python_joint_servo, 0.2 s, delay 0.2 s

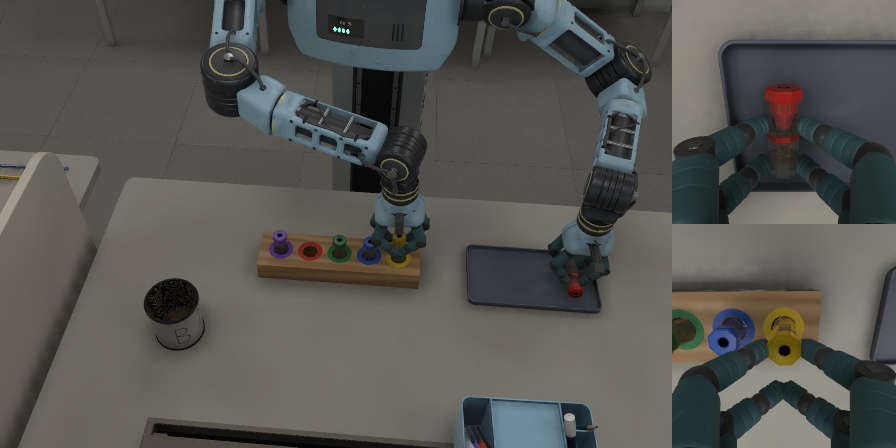R joints 80 -4 -94 75 83 -81 -17, 414 115 101, -3 5 -100, -11 99 5, 18, tips 18 -17 131, 19 18 131, -19 4 127, -19 -6 127. L joints -20 56 12 110 56 -91 106, 350 438 24, 0 0 -100, 10 -99 0, 17, tips 18 16 129, 19 -17 131, -19 -17 131, -19 16 130. Torso joints 668. Base. Camera 1200 158 1052, -64 -13 -75, -20 98 0
right.servo_j([1.397, -0.065, -1.646, 1.316, 1.452, -1.421, -0.294])
right.gripper.move(0.018)
right.move_thumb(0.018, -0.017, 0.131)
right.move_index(0.019, 0.018, 0.131)
right.move_middle(-0.019, 0.004, 0.127)
right.move_ring(-0.019, -0.006, 0.127)
left.servo_j([-0.352, 0.974, 0.209, 1.919, 0.982, -1.586, 1.848])
left.gripper.move(0.017)
left.move_thumb(0.018, 0.016, 0.129)
left.move_index(0.019, -0.017, 0.131)
left.move_middle(-0.019, -0.017, 0.131)
left.move_ring(-0.019, 0.016, 0.130)
torso.move(0.668)
base.move(0.000, 0.000, 0.000)

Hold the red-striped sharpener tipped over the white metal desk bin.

right.servo_j([1.395, -0.071, -1.649, 1.308, 1.450, -1.422, -0.295])
right.gripper.move(0.004)
right.move_thumb(0.019, 0.008, 0.119)
right.move_index(0.020, -0.021, 0.105)
right.move_middle(-0.019, -0.020, 0.111)
right.move_ring(-0.019, 0.019, 0.110)
left.servo_j([-0.354, 0.976, 0.217, 1.925, 0.986, -1.593, 1.850])
left.gripper.move(0.002)
left.move_thumb(0.018, -0.015, 0.109)
left.move_index(0.019, 0.029, 0.092)
left.move_middle(-0.019, 0.029, 0.093)
left.move_ring(-0.019, -0.029, 0.092)
